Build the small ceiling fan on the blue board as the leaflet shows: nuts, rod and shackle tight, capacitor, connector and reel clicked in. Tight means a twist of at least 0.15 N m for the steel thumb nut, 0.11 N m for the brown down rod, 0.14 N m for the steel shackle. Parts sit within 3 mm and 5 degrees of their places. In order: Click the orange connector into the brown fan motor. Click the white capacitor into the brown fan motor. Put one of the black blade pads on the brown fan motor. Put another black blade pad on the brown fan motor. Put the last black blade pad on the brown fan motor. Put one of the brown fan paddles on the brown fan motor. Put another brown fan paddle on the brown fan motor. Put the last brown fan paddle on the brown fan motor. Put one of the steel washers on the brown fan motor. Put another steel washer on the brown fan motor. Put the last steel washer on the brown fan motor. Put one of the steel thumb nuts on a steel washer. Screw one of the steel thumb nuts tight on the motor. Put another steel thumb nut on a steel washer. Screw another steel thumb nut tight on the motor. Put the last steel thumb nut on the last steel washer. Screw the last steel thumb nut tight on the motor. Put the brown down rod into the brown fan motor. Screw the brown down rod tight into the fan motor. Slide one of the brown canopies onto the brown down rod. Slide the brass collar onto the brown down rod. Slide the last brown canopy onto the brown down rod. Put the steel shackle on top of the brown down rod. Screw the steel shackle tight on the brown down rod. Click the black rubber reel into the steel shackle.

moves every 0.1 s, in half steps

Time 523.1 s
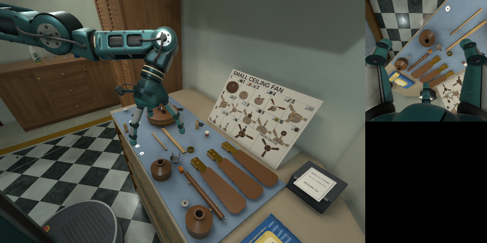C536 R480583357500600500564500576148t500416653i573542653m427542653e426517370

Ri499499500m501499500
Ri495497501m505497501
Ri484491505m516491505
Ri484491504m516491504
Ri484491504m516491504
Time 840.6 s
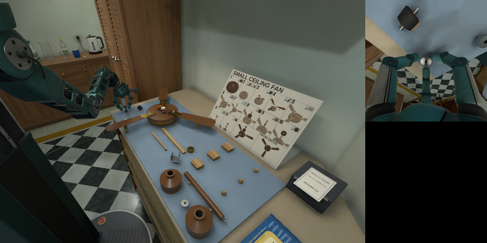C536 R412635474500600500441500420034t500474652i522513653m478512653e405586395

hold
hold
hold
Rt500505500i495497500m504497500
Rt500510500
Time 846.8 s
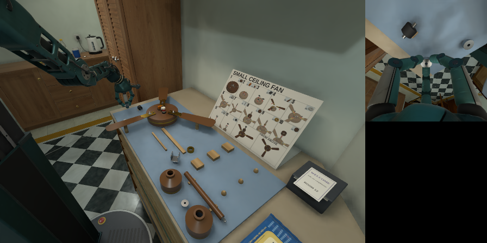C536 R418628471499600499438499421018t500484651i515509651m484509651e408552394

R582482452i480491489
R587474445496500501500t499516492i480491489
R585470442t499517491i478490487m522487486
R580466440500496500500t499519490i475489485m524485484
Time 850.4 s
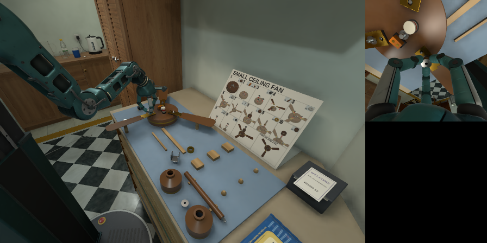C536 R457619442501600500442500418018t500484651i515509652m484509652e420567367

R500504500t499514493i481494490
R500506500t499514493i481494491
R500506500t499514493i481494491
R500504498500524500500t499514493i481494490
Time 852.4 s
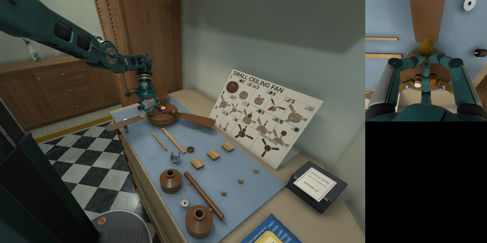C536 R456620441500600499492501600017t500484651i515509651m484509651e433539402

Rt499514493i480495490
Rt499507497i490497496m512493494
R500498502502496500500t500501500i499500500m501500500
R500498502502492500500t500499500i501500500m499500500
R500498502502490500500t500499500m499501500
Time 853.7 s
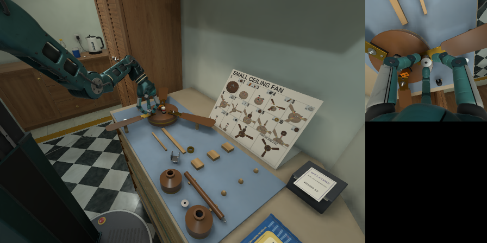C536 R456619442500600500402500521030t500477652i520511652m479512652e421559382

R500502498502394500500
R500502498502394500500
R500502498500394500500
R500500500500394500500
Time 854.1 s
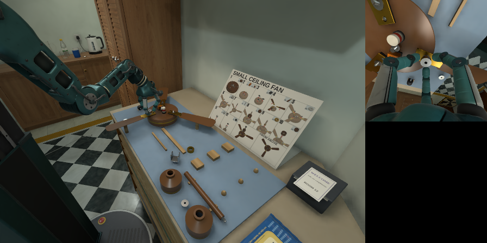C536 R456620442500600499416500446032t500476652i521512653m479512652e419566370

R502500500502416500500t500499500
R502500500502458500500
hold
R500500500
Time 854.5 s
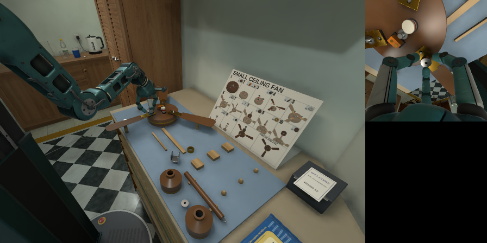C536 R456619442500600500442500418032t500475652i521512653m479512652e420567367

hold
Rt500504500i495497500m504498500
R500500500500502500500
R500500500500504500500t500504500i495497500m504497500
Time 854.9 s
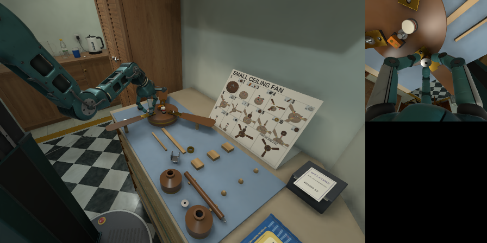C536 R456619442500600500441500419026t500478652i518510653m481511653e420567367

R500500500500506500500t500504500i496498500m505497500
R500500500500508500500t500504500i499500499
R500500500500510500500t500502499i495497497m504498498
R500502500500532500500t500508496i486492493m512493493
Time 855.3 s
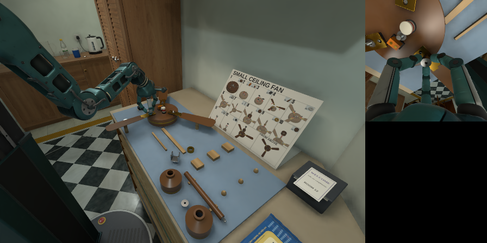C536 R456619442500600500437500422021t500481652i517510653m484509653e420567367

R500502500500570500500t500513493i480488488m518490488
R498502500500596500500i481489489m518490489
R498500502500606500500t500515492i479488487m520488487
R500500502500608500500t500518490i475486484m524486484
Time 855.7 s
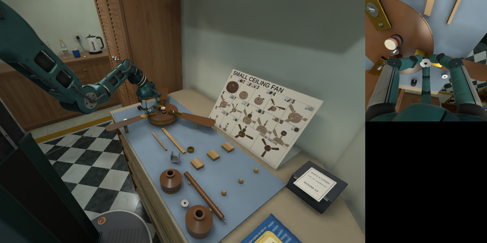C536 R456620441500600501404500473018t500482651i515509652m485509652e419564374

R500500502498608500500t500520489i472484481m527485481
R500500502498608500500i472484480
R500500502498606500500t500521489i472484480m528484480
R500500502500606500500
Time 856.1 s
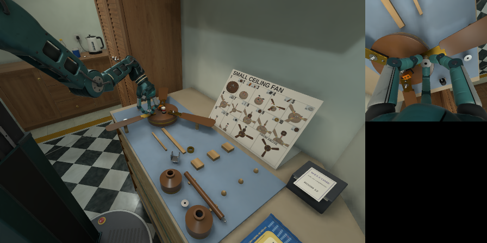C536 R456620441500600501409500541017t500483651i514508652m485508651e422556387

R500500502500606500500
R500500502498608502500
R502500500498608502500
R502498500498584502500
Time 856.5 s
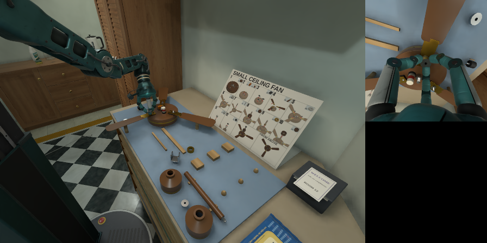C536 R456620442501600501474500596017t500483651i514508652m485508651e430543399

R502498498498542502500
Rt500520489i473484481m527484481
hold
hold
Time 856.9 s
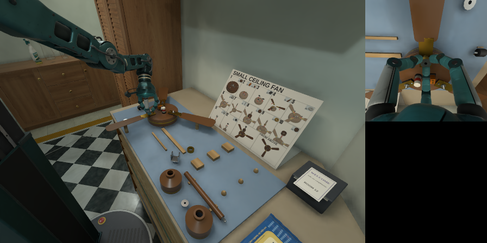C536 R456620442501600500492500600017t500483651i514508652m485508652e432539402

R500498500500498502500t500510495i486492492m514492492
R500498500500496502500t500499500i499500500m501500500
R500498500502492500500i501500500m499500500
R500498498502480500500t500499500i501501500m499501500
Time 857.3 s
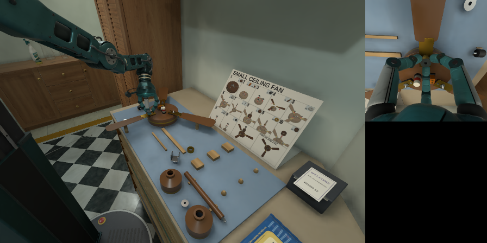C536 R456620442500600500490500599020t500481651i516509652m484509652e432540401

R500500500500448500500t500499499i501501499m499501499
R500500500500414500500t500498499i501501499m498501499
R498500500500396500500t500497500i502501500m498501500
R498500498500392500500i502501500
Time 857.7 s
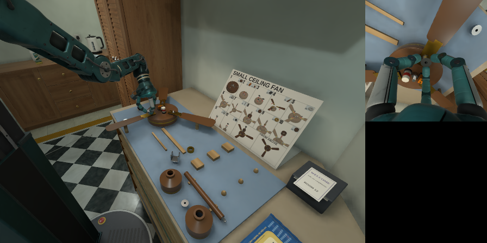C536 R456620442500600501439499579025t500478651i518510652m482510651e426550393

R500500498500394500500t500499501i503502501m497501501
R500500498500394498500t500499501
R500500498500392498500t500499501
R500502498500392500500m498501500
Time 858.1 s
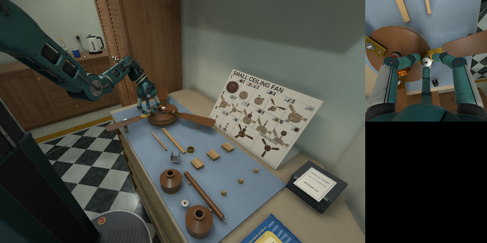C536 R456619442500600500401500512030t500477652i520512653m480512652e420560381

R500502498502394500500t500499500
R500500498502394500500t500499500
R500500498500394500500
R500500500500400500500
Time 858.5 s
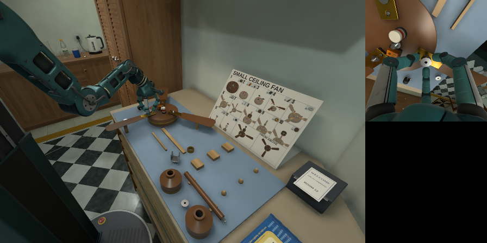C536 R456619442500600499422499438032t500475652i521512653m479512652e420566369

R502500500502438500500
R502500500502478500500
hold
hold
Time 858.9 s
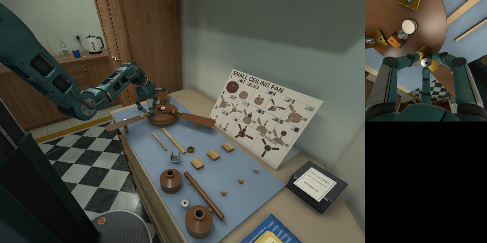C536 R456619442500600500442500419032t500475652i521512653m479512652e420567367

Rt500502500i497498500m502499500
R500500498500504500500t500505500i495497500m504498500
R500500498500506500500
R500500500500506500500t500505500i496497500m504498500
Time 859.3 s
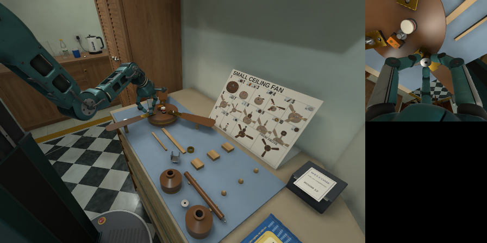C536 R456619441500600500440500420025t500479652i517510653m481511652e420567367

R500500502500508500500t500504500i499500499m504498500
R500502500500518500500t500501500i498499499m501500500
R500504500500552500500t500506497i489494494m508495496
R498504500498586500500t500512494i481489490m515491491
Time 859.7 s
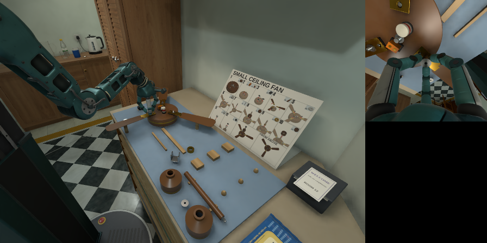C536 R456620441500600500431500428022t500481653i517510653m483510652e420567368

R498502500500602500500t500515492i480488488m518490489
R500500502500606500500t500517491i479488487m520489488
R500500502500606500500t500519490i477487485m522488486
R500498502498606500500t500520489i475485483m524486484
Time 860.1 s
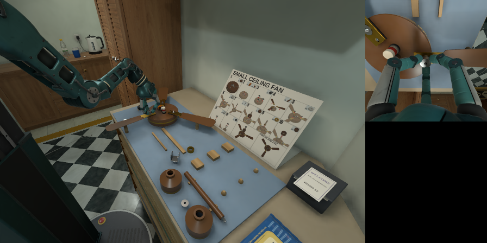C536 R456620441500600501400500502018t500482652i514508652m485508651e420562378

R500498502498608500500
R502500502498608500500
R502498500500608500500
R502498500500608500500
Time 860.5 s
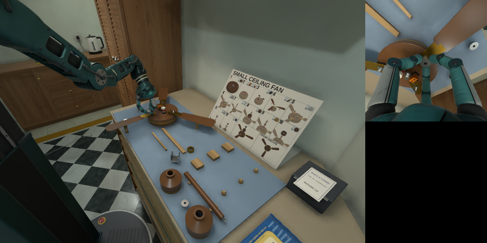C536 R456620442501600501431500573017t500482652i514508651m486508651e425552392

R502500500498606502500
R502498500498600502500
R502498498498564502500
hold
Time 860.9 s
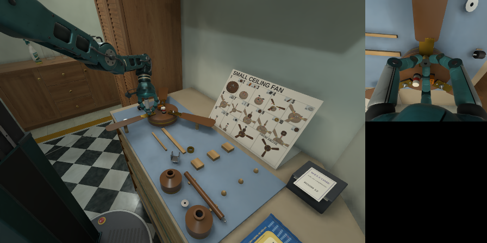C536 R456620442501600500490500599017t500482652i514508651m486508651e432540401

R500498498500504502500m523487485
hold
Rt500518490i478487486m520488487
Rt500511494i486492492m512492493
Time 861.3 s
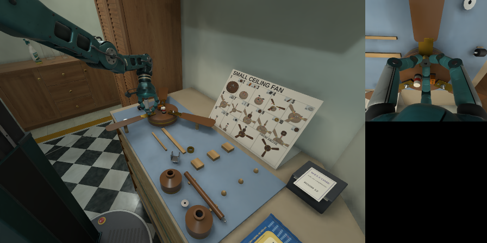C536 R456620442500600500491500600018t500482652i514508652m485508651e432539401

Rt500504498i495497498m504497498
R502498498500496500500t500499500i501500500m499500500
R502498498500492500500t500499500
R500498498500482500500t500498500i501500500m499501500
R500498500500448500500t500498500i501500500m499501500
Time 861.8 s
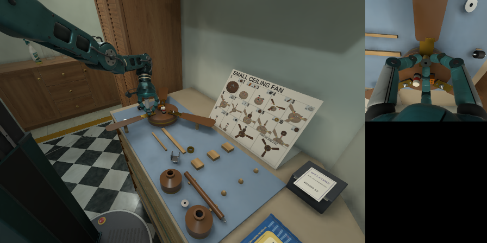C536 R456620442500600500487500599022t500480652i517510652m483510652e432541401

R500500500500412500500t500497500i502501499m497502500
R498500498500396500500m498501500
R498500498500394500500
R498500498500392500500t500499500i503501500m499501500
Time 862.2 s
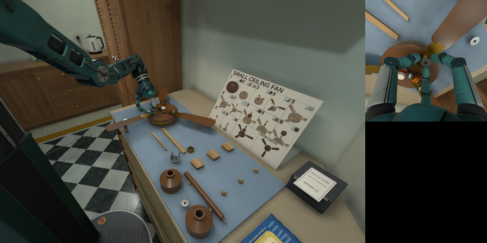C536 R456620442499600500424500565027t500477652i518511652m481511652e424553391

R500500498502394500500t500499500m498501500
R500500498502394498500i502501501m498501501
R500500500500392498500t500499501
R500500500500392500500i501501501
